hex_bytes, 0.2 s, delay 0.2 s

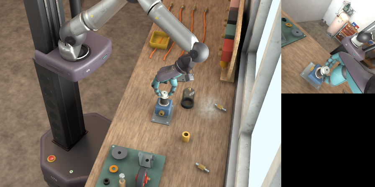R 106 1051 1052, 1 100 0, -99 1 11, 30, tips 16 24 124, 24 69 125, 6 69 126, -10 41 66, -21 39 59. Base. Camera 1179, 1 71 70, 100 -1 0

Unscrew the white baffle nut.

7FB80180A7FE7FC47AEEE80C820801800800800800809802800800800800800800800800800
